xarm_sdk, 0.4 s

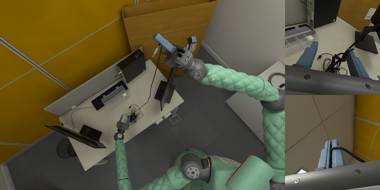R 466 534 1353, 12 72 69, 54 53 -65, 3. L 382 820 248, 95 -3 -31, -3 -100 -1, 60. Camera 108 476 1830, 31 14 -94, 19 -98 -8
right.set_servo_cartesian([466.3, 533.6, 1353.4, -43.6, -18.9, -28.0])
right.set_gripper_position(21)
left.set_servo_cartesian([381.8, 820.1, 248.3, -179.0, -71.8, -3.0])
left.set_gripper_position(464)

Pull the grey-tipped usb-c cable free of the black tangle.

right.set_servo_cartesian([466.1, 533.7, 1353.5, -43.6, -18.9, -28.0])
right.set_gripper_position(0)
left.set_servo_cartesian([382.4, 820.6, 248.1, -179.0, -71.8, -2.9])
